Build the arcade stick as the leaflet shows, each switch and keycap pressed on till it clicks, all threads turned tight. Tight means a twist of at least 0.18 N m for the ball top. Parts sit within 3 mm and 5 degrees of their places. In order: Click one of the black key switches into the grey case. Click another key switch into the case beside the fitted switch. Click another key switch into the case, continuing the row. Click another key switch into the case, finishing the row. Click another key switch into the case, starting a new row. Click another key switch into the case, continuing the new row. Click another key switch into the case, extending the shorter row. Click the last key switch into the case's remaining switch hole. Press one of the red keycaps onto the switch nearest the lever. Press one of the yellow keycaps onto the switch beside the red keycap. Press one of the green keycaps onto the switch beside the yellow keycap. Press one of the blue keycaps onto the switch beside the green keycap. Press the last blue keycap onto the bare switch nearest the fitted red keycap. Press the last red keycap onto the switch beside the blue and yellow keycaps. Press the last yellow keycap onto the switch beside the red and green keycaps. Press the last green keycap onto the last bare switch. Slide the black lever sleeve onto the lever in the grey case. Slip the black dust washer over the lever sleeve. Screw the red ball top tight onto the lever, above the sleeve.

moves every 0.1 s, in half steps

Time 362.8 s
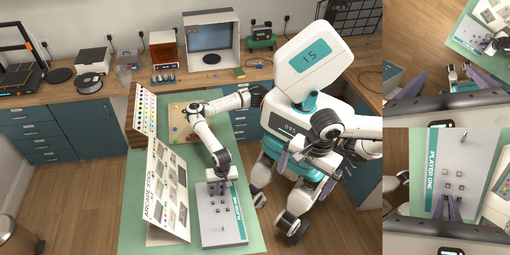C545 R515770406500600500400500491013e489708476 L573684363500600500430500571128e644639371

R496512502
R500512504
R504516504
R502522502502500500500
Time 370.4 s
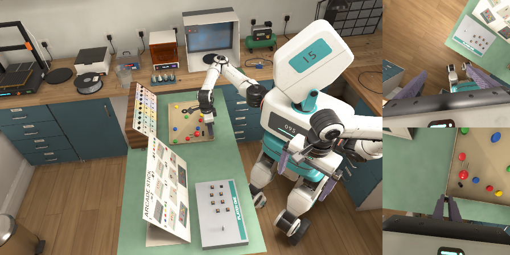C545 R508765494510599502489499599013e522702564 L573684362500600500430500571128e644639371

R507500393
R507500391498502500500
R509500393
R509500393
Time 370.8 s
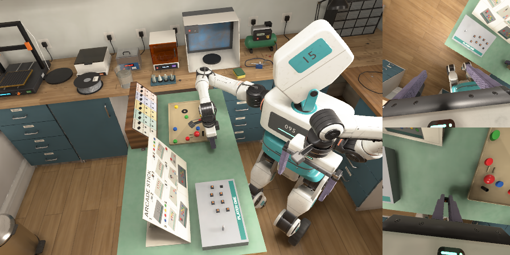C545 R510765470510599502490499599013e500706543 L573684362500600500430500571128e644639371

R507500393e437508392
R507500393
R507500391
R509500393498502500500
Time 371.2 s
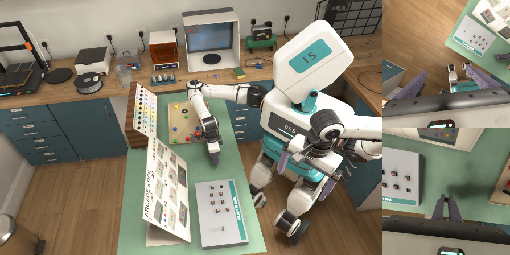C545 R512765446510599502490499599013e488708517 L573684362500600500430500571128e644639372

R507500393
R507500393
R508502399
R504508421
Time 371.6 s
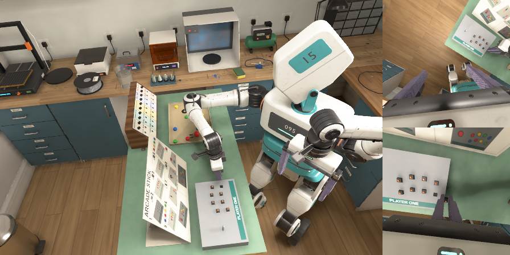C545 R514766423511599502491499600013e486709493 L573684362500600500430500571128e644639372

R501514448
R500510476
hold
R500500500
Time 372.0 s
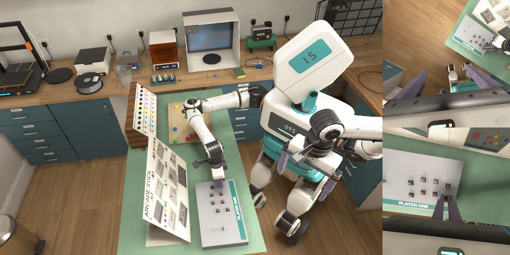C545 R514767416510599501491499600013e486709487 L573684362500600500430500571128e644639371

hold
R500502500
R500508500
R500514500
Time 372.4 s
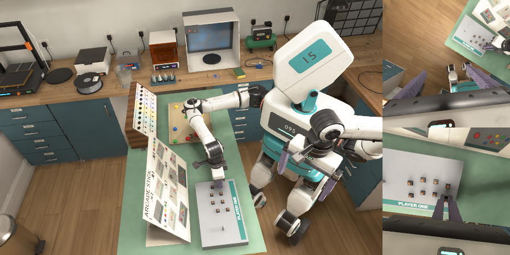C545 R514769416510599501491500600013e486710487 L573684362500600500430500571128e644639371

R500516500
R500516500
R496510500
R494504501
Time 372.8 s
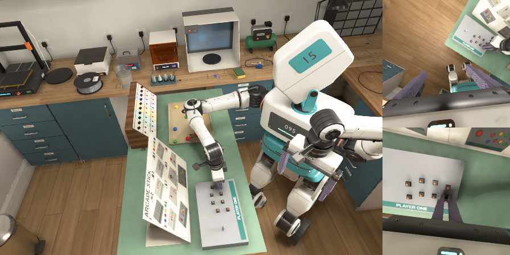C545 R514771416511599501491500600013e487711487 L573684362500600500430500571128e644639371

R498504502
R502506504
R504508500
R504510496
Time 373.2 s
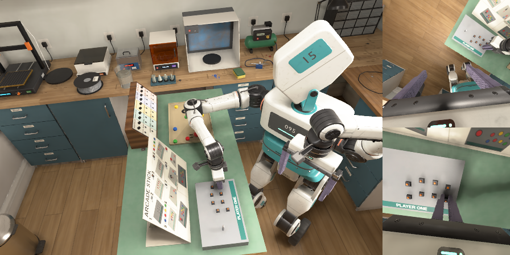C545 R514771416510599501491500600013e487711487 L573684362500600500430500571128e644639371

R502516498
R500522500
R500510502
R500498500
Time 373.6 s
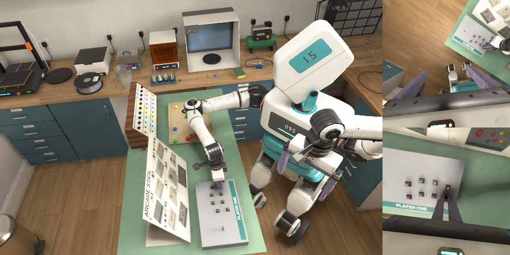C545 R514771416510599501491500600013e487711487 L573685362500600500430500571128e644639371

R500494500
hold
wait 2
R500494500500500500510
hold
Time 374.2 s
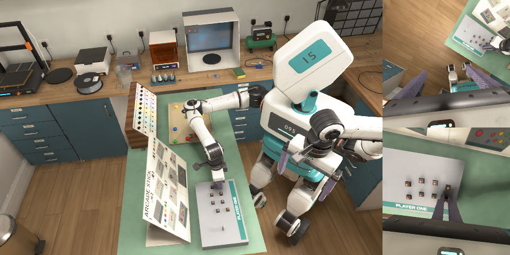C545 R514771416510599501491500600013e487711487 L572684362500600500430500571128e644639371

hold
hold
R500496502
R499482506
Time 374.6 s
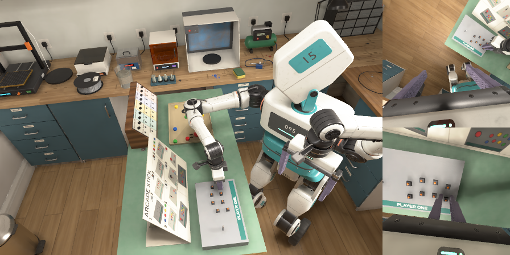C545 R514770416510599501491500600023e487711487 L573684362500600500430500571128e644639371

R498462516500500500512
R493454547500496500500
R487458576500492502500e493474571
R485472592500490502500
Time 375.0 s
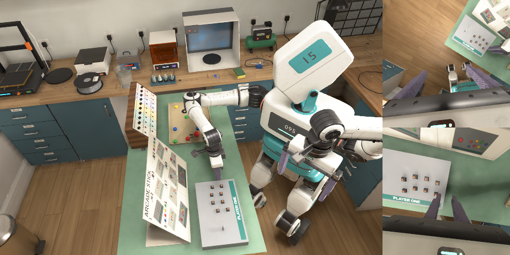C545 R512761425509600501488500599035e485706496 L573685362500600500430500571128e644639371

R484486598500490502500
R484496602500490502500
R484500604502490502500
R484502604502488502500
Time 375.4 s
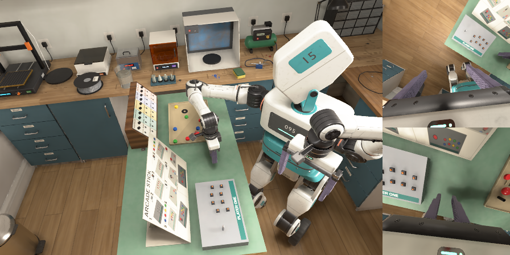C545 R508759450507600501479501598035e488706519 L573684362500600500430500571128e644640371

R482500602502488502500
R482500602502490502500
R484500600500490502500
R484500600500490502500
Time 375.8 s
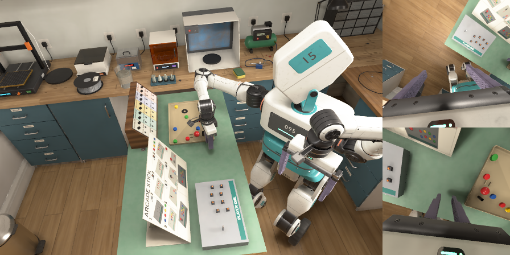C545 R504759473505600501471501596035e500705543 L573684362500600500430500571128e644640371

R484500602502490502500
R482500602502490502500
R482500600500490502500
R482500600500490502500e599498569
